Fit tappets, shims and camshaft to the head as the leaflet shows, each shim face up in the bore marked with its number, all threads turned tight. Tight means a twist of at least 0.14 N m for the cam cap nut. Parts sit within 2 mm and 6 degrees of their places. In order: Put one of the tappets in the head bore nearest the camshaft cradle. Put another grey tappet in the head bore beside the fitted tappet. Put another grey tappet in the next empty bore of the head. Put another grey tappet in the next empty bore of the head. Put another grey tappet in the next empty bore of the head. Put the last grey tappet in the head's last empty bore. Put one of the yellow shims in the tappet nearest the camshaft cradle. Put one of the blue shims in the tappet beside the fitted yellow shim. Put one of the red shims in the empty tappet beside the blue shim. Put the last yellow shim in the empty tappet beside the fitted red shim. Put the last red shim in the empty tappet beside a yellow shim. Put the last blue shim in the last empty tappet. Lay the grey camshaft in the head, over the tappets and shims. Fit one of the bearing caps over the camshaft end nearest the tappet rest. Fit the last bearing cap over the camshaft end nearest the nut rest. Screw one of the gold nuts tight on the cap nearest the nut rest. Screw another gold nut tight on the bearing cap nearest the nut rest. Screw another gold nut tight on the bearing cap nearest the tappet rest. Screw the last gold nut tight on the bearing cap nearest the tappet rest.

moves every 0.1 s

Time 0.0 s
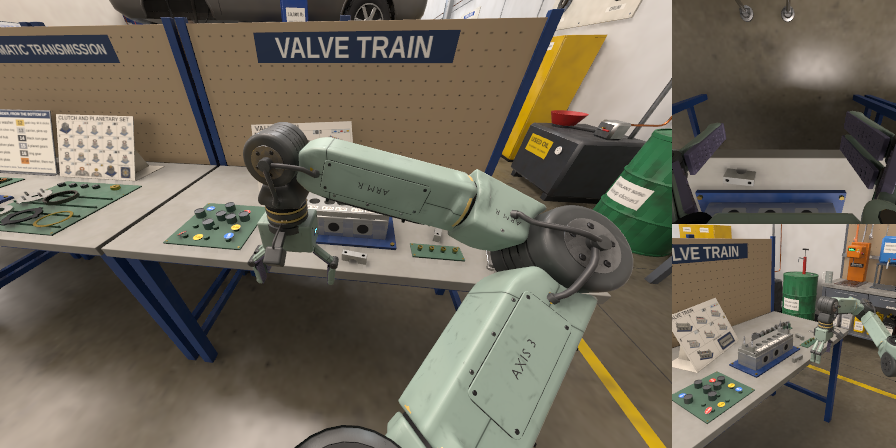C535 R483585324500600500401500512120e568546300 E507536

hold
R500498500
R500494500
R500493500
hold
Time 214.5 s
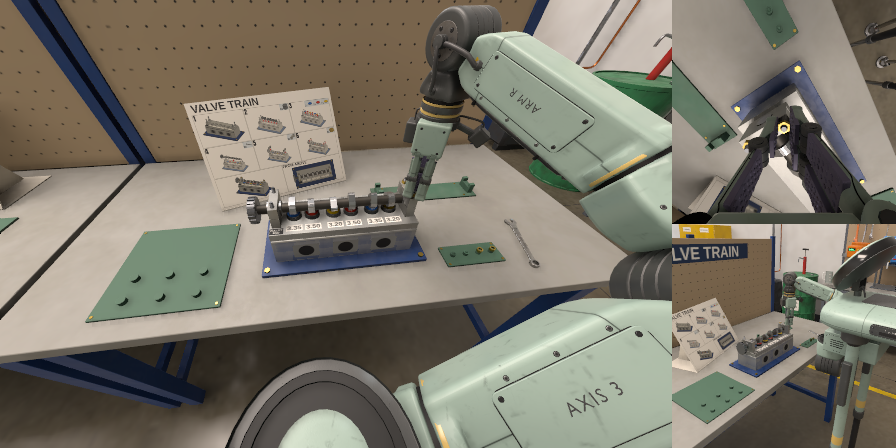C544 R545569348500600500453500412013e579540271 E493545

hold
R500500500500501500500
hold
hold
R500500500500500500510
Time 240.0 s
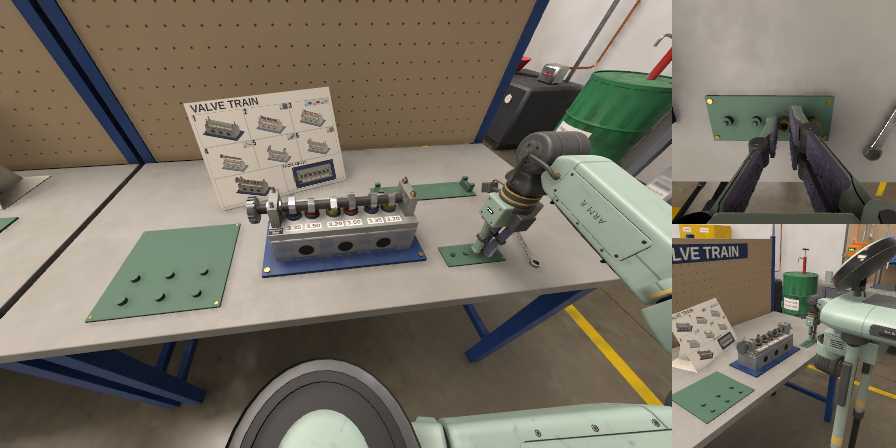C544 R592605339500600500599500513012e588558249 E493545

hold
R500500500500500500497
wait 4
R500493500
R499486500500499500500
R495478501500495499500
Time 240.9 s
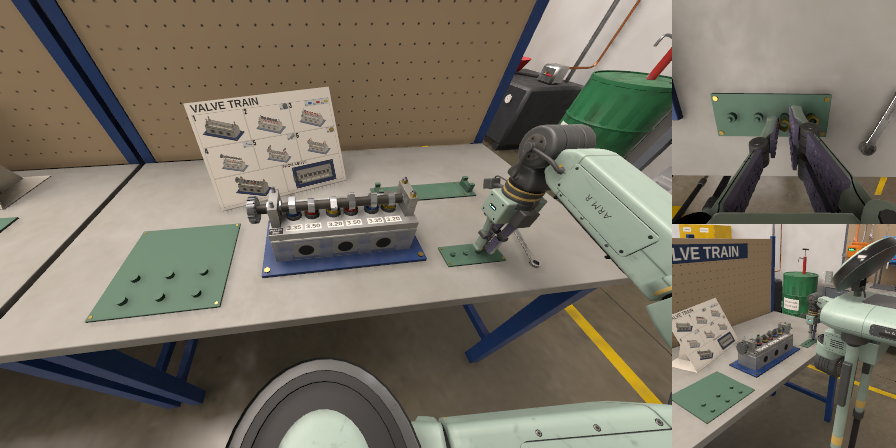C544 R592602339500600500599500514012e588556249 E493545

R489474502500488500500
R480470503500478500500
R473468503500470500500
R468468503499466500500
R468468503499465500500e494482510
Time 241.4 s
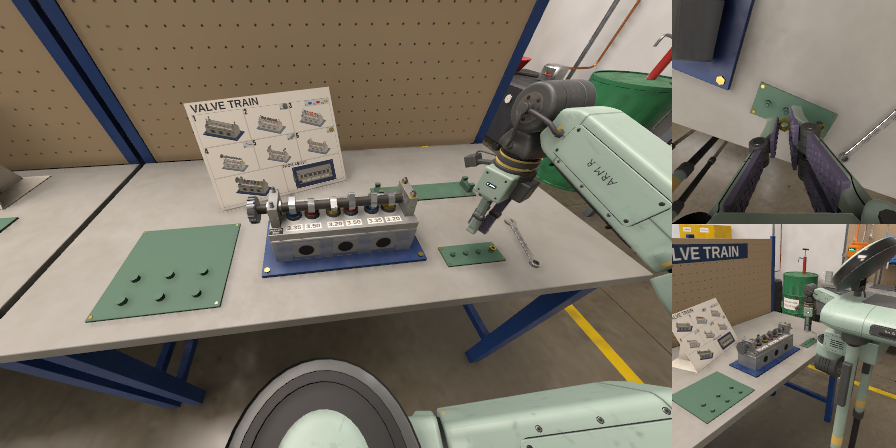C544 R580586340500600500583500556012e586550253 E493545

R468468504500465500500e491476509
R468467504500465500500e491479510
R468469504500466500500
R468469504499465501500
R467472504499465501500
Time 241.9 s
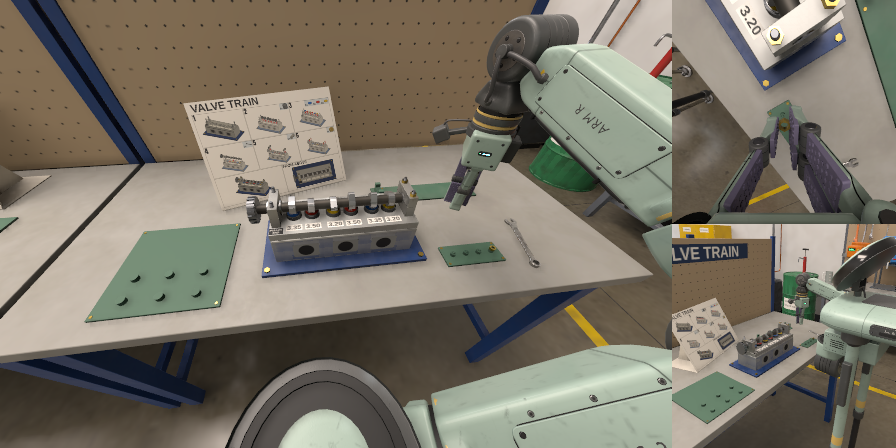C544 R563569342500600500534500594012e582542259 E493545

R466476504500466500500
R463482504500466500500
R461486504499466500500
R459491505499465500500e492494521
R458495505500466500500e492494520
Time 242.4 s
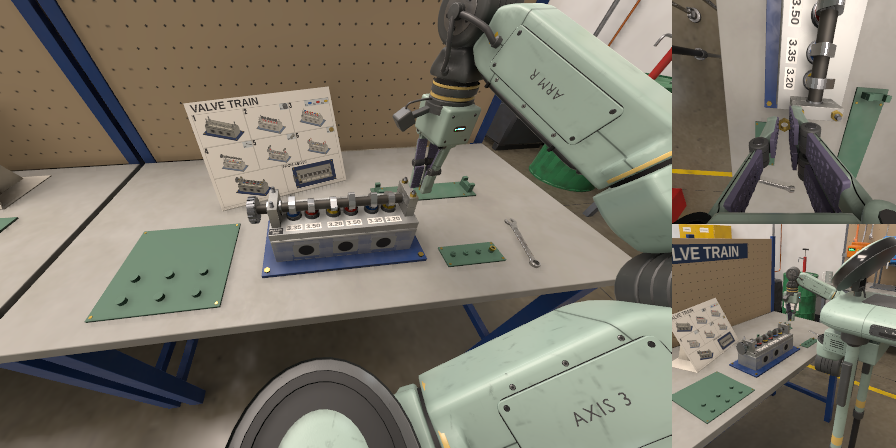C544 R543562344501600500474500596012e579540270 E493545

R456497505500465501500e490492520
R456498505500466501500e490496523
R455499506500465501500e489500528
R454500506500465500500
R455500505500466500500
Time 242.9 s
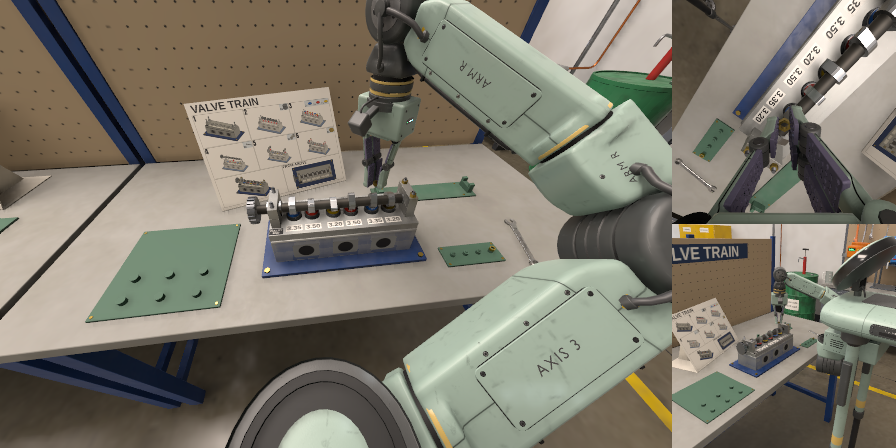C544 R520561347501600500423501563012e574538283 E493545

R455500505500466500500
R456499505499466501500e482501531
R455499505499465501500e479491524
R455499505500465500500e477490523
R455500505501465500500e475496527
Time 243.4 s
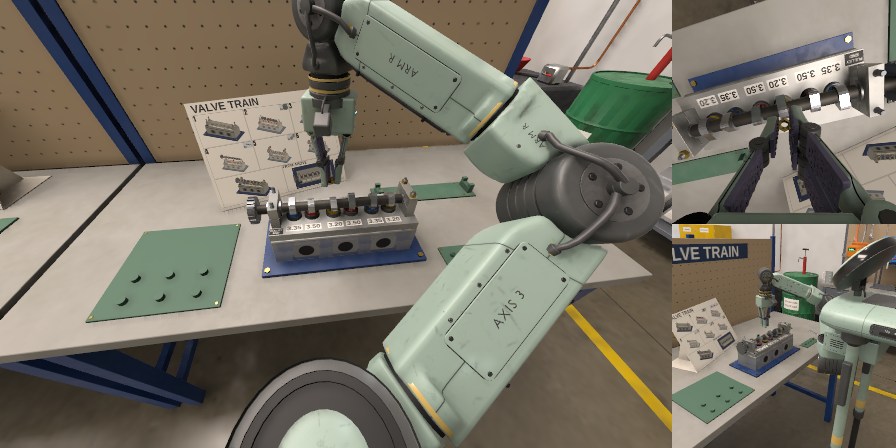C544 R498561349501600500400501507012e564537297 E493545

R455500506500466501500
R454500506500465501500
R455499505500466500500
R456500504500466500500
R460500504500468500500
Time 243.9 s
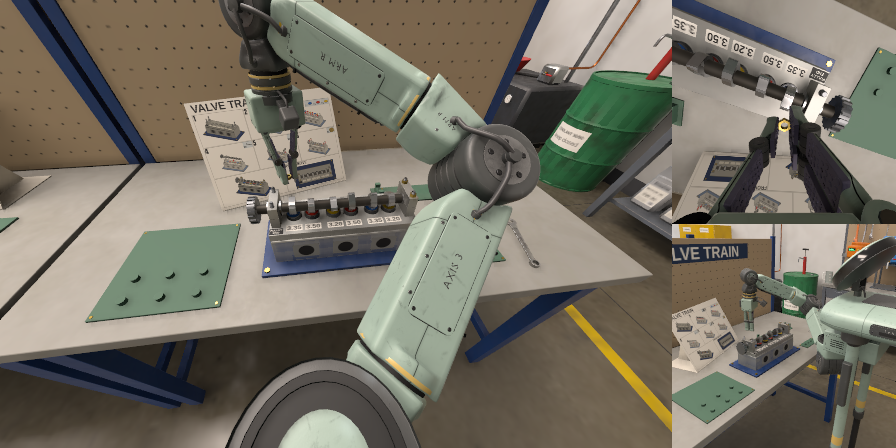C544 R475561352501600499414500448012e548539314 E493545

R465502504500472501500
R477506503500482501500
R488510501500492501500
R497508501501498500500
hold
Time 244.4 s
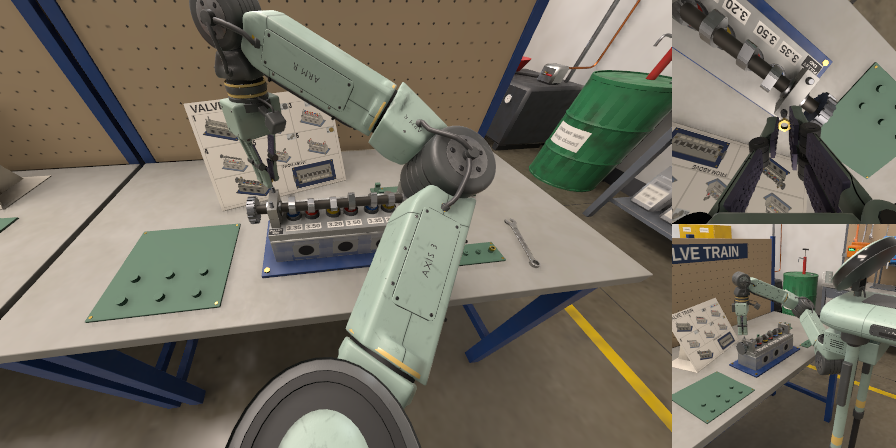C544 R466564353500600500428500431012e540542320 E493545

hold
hold
R501500499500501501500
R502501498500503501500
R503502497500503500500
R502504498
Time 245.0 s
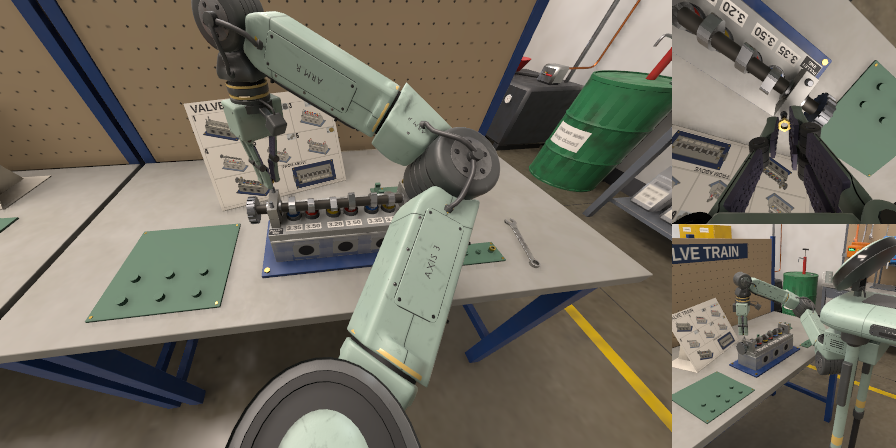C544 R467564352500600500426500433012e542542319 E493545

R501506500500501500500
R500507501
R500505500
R500504500
R500503500
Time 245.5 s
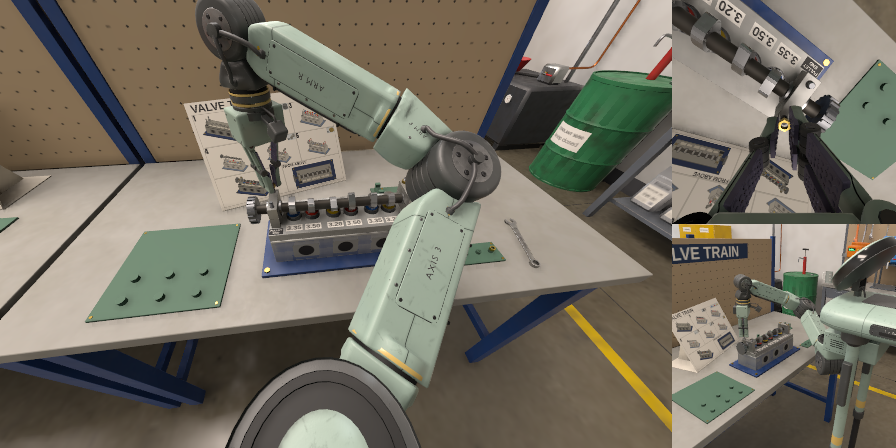C544 R467566352500600500425500433012e543543320 E493545

R500504500
R500504500
R500504500
R500503500
R500503500
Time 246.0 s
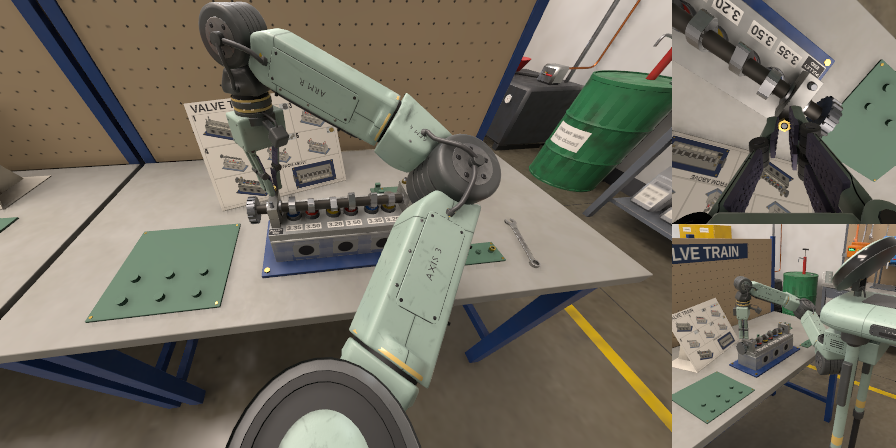C544 R467569352500600500425500433012e543544320 E493545

R500503500
hold
R500500500
hold
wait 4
R500500500500524500500
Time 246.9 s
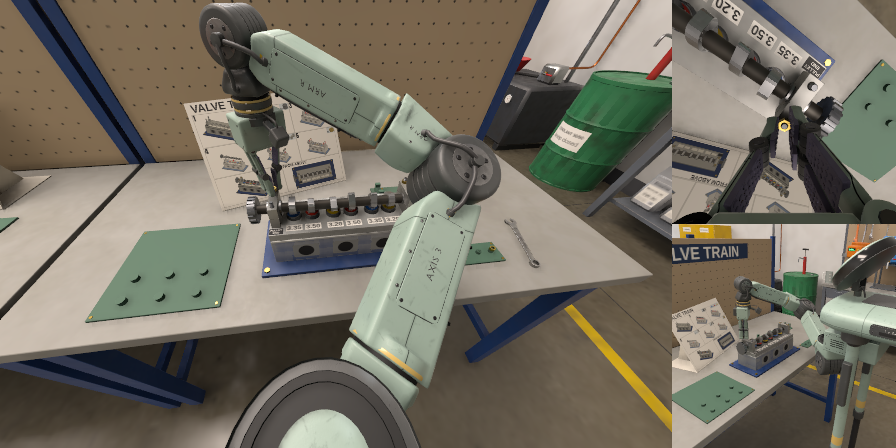C544 R467569352500600500425500433012e543545320 E493545

R500501500500548500500
R500501500500561500500
R500501500500563500500e502474484
R500501500500562500500
R500501500500561500500e500487491
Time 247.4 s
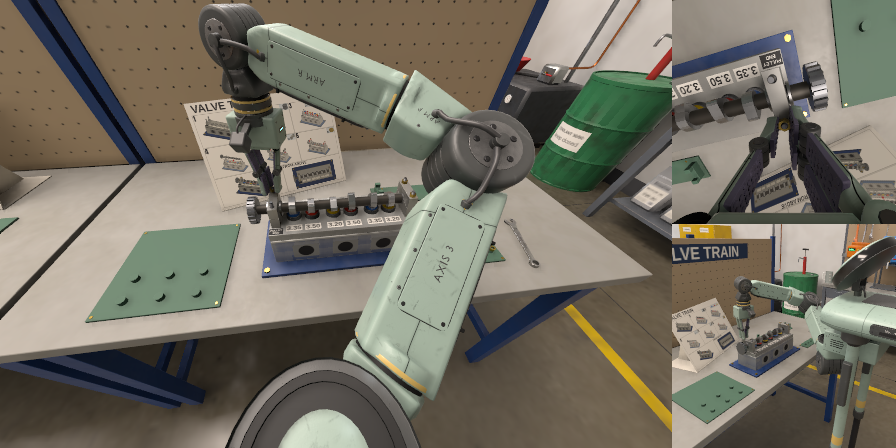C544 R467569352500600500403500524012e544534313 E493545

R500501500500562500500e499499500
R500501500500561500500e500502502
R500501500500563500500e500501501
R500501500500563500500e500500500
R500501500500562500500e500499499
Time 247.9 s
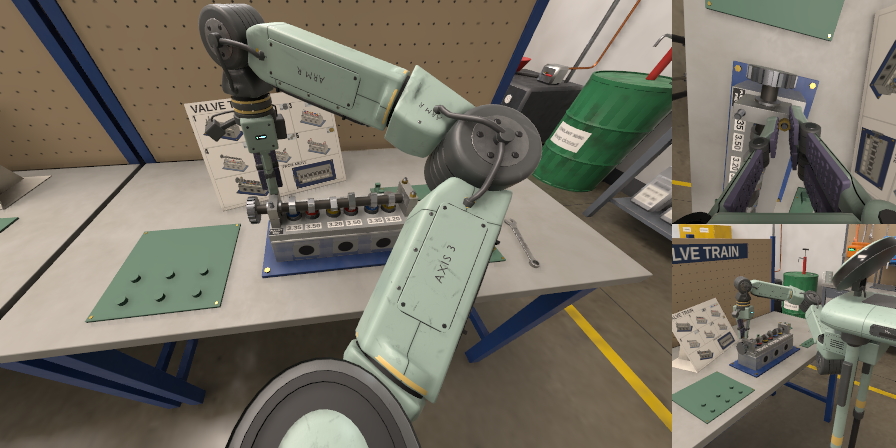C544 R467569352500600500476500597012e544533313 E493545

R500501500500562500500e500500500
R500501500500563500500e500503502
R500501500500562500500e500499500
R500501500500562500500e500500500
R500501500500562500500e500502501
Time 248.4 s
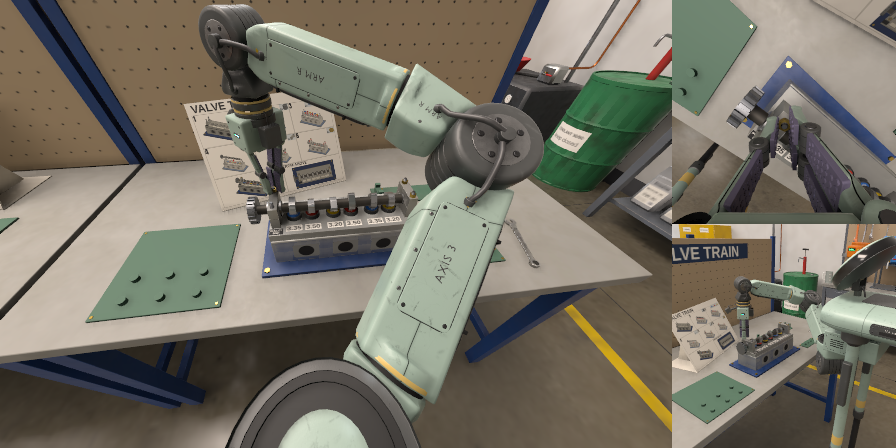C544 R467569352500600500575500566012e544533312 E493545

R500501500500562500500e499501501
R500501500500561500500e500501501
R500501500500562500500e500500500
R500501500500563500500e500498499
R500501500500562500500e500501501
